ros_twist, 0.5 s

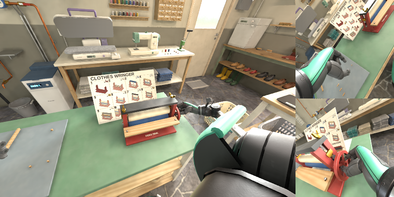R 371 -492 84, 29 85 -44, 95 -31 1, 6, tips 14 35 123, 15 66 124, 6 45 63, -11 43 56, -22 41 51. L 420 198 252, -1 0 -100, -73 68 0, 14, tips 15 -27 124, 15 -68 125, 7 -43 74, -10 -41 66, -22 -39 59. Base. Head -36 35. Camera 108 -52 571, 61 -48 -63, -59 -81 5

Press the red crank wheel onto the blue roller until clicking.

right_twist: {linear: {x: 0.008, y: 0.024, z: -0.001}, angular: {x: 0.00, y: 0.00, z: 0.00}}
right_gripper: {position: 0.000}
right_thumb: {thumb_x: 0.002, thumb_y: -0.001, thumb_z: 0.002}
right_index: {index_x: 0.000, index_y: 0.000, index_z: 0.000}
right_middle: {middle_x: 0.000, middle_y: 0.000, middle_z: 0.000}
right_ring: {ring_x: 0.000, ring_y: 0.000, ring_z: 0.000}
right_little: {little_x: 0.000, little_y: 0.000, little_z: 0.000}
left_twist: {linear: {x: 0.000, y: 0.000, z: 0.001}, angular: {x: 0.00, y: 0.00, z: 0.00}}
left_gripper: {position: 0.014}
left_thumb: {thumb_x: 0.000, thumb_y: 0.000, thumb_z: 0.000}
left_index: {index_x: 0.000, index_y: 0.000, index_z: 0.000}
left_middle: {middle_x: 0.000, middle_y: 0.000, middle_z: 0.000}
left_ring: {ring_x: 0.000, ring_y: 0.000, ring_z: 0.000}
left_little: {little_x: 0.000, little_y: 0.000, little_z: 0.000}
cmd_vel: {linear: {x: 0.000, y: 0.000}, angular: {z: -0.002}}
head: {pan: 0.00, tilt: 0.00}
